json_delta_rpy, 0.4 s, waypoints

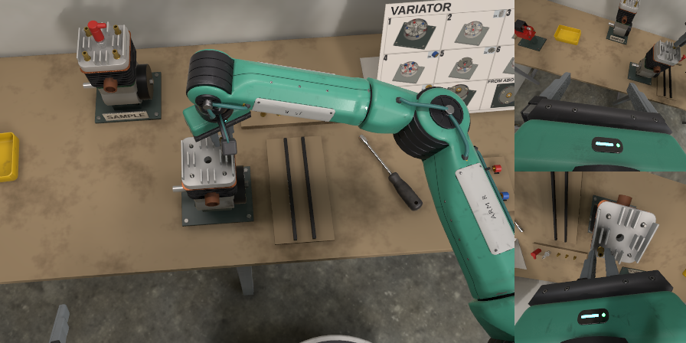R 688 -78 251, -1 -1 -100, 12 99 -1, 17. L 546 352 363, 72 -29 -64, -38 -93 -1, 110. Base. Camera 305 87 1113, 31 -20 -93, -55 -83 -1

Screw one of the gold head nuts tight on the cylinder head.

{"right": {"position": {"x": 0.2, "y": 0.9, "z": 0.1}, "rotation": {"roll": 0.0, "pitch": 0.1, "yaw": 29.2}, "grip": 0.00}, "left": {"position": {"x": 0.1, "y": 0.1, "z": -0.1}}, "base": {"forward": 0.0, "left": -0.1, "turn_left": 0.0}}
